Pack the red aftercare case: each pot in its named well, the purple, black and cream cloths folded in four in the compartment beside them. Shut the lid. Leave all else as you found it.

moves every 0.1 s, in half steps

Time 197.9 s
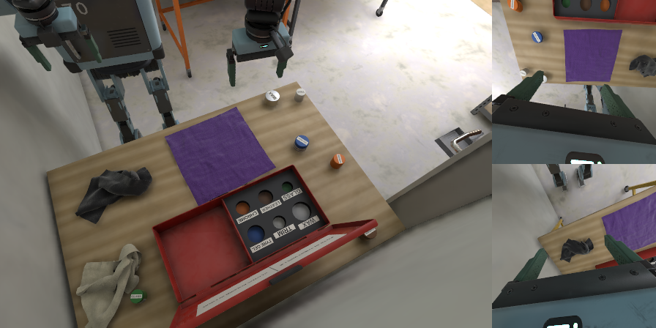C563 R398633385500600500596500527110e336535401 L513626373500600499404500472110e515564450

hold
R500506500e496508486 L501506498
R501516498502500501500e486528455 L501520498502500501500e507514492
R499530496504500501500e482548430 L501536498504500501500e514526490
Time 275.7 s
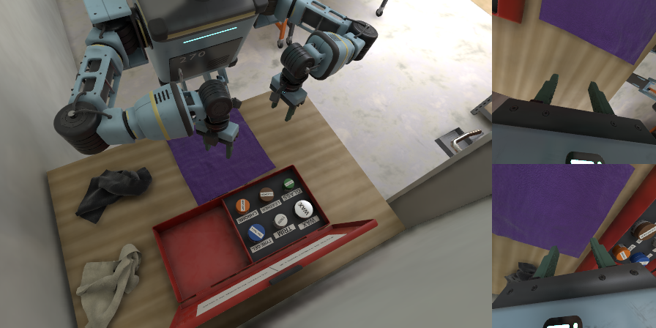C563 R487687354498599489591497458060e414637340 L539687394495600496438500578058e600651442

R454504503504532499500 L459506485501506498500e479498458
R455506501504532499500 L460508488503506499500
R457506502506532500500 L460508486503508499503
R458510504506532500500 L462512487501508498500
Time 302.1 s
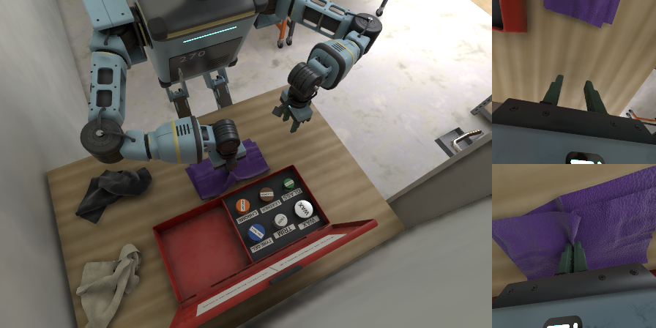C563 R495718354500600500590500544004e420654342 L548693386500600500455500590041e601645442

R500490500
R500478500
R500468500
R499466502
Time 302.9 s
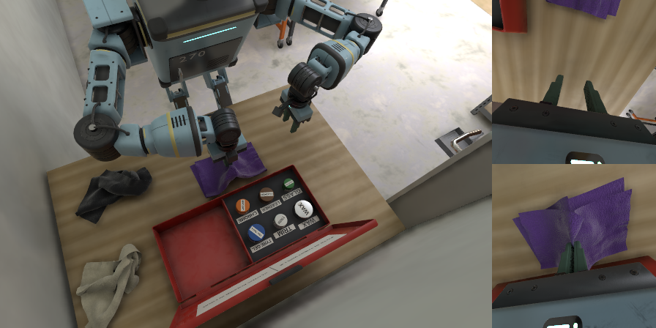C563 R495705354500600500590500544004e419648341 L548693386500600500455500590041e601645442

R500468500
R500474500500498500500
R500484500
hold
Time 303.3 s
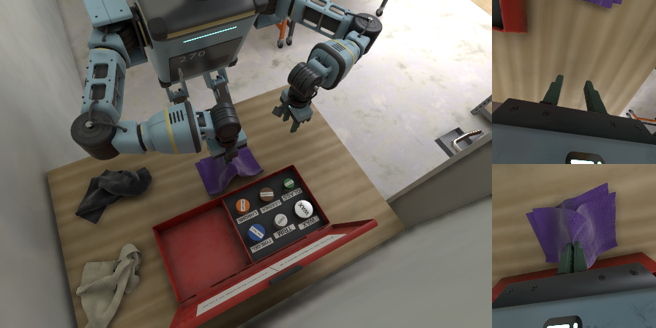C563 R495701354500600500589500545004e419645341 L548693386500600500455500590041e601645442

hold
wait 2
R500490500
R500476500
R500460500
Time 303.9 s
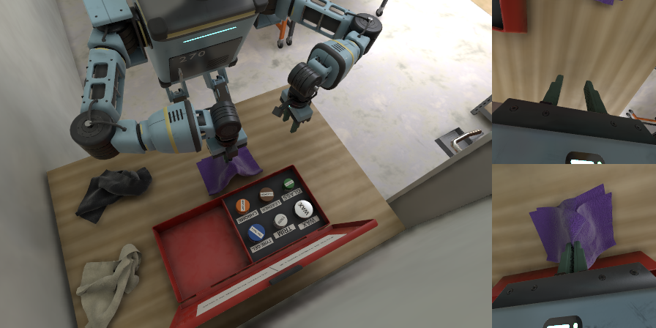C563 R495699354500600500589500545004e419644341 L548693386500600500455500590041e601645442

R500448500
R498444499
R498442499e500464500
R498444495
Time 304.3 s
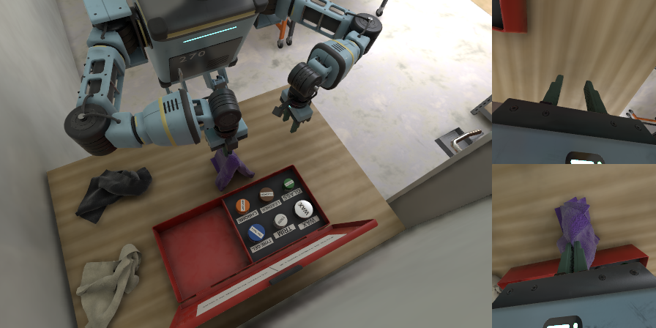C563 R495687354500600500589500545004e419638340 L548693386500600500455500590041e601645442

R496444486
R495448479
R493452472
R489456466
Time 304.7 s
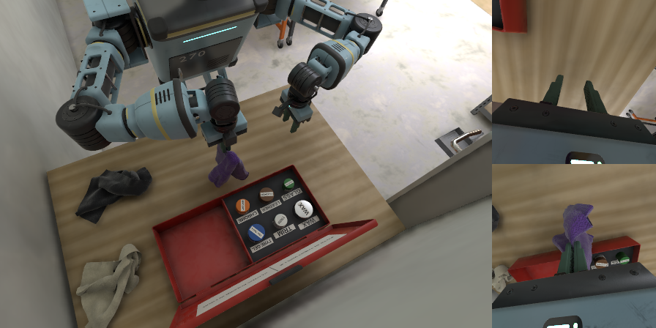C563 R494675350500600500589500545004e418632341 L548693386500600500455500590041e601645442

R488458462
R489462460
R489464458
R487462459
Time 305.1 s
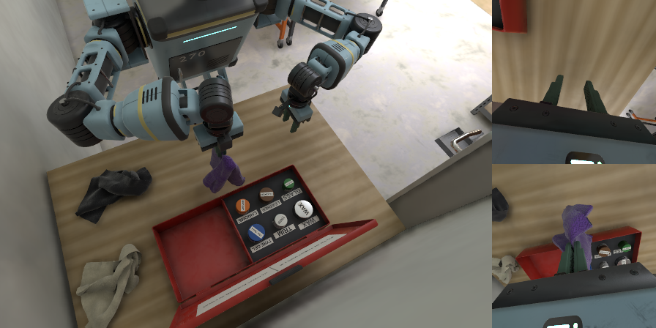C563 R491667341500600500589500545004e416628341 L548693386500600500455500590041e601645442

R488464462e488468504
R492472469e490466505
R495480479e497478503
R498490489e501488504
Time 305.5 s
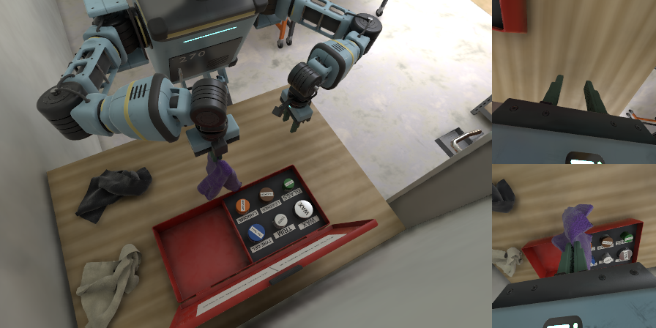C563 R489660334500600500589500545004e414622342 L548693386500600500456500590041e601645442

hold
hold
hold
hold
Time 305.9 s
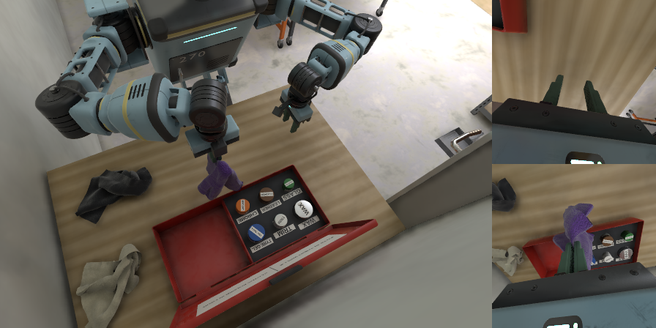C563 R489660334500600500589500545004e414622342 L548693386500600500455500590041e601645442

hold
hold
hold
hold
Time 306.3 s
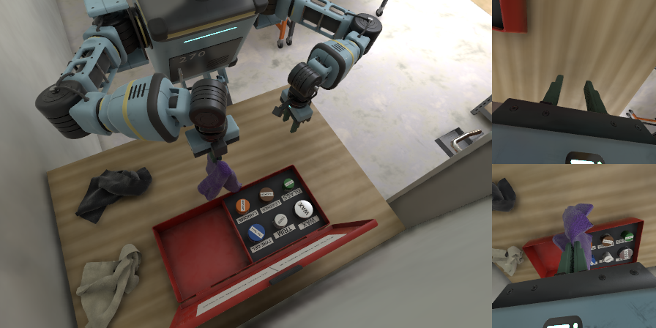C563 R489660334500600500589500545004e414622342 L548693386500600500455500590041e601645442

hold
hold
hold
hold
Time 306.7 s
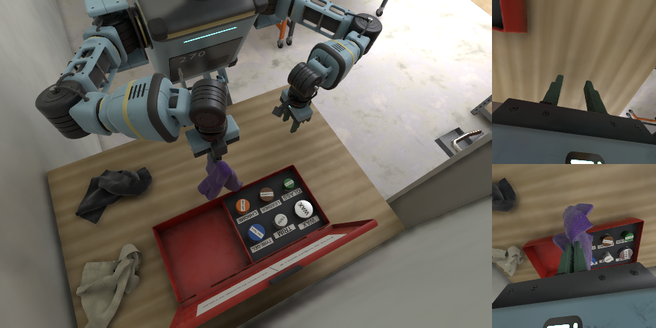C563 R489660334500600500589500545004e414622342 L548693386500600500455500590041e601645442

hold
hold
R496502505499504502500
R490504509499510502500
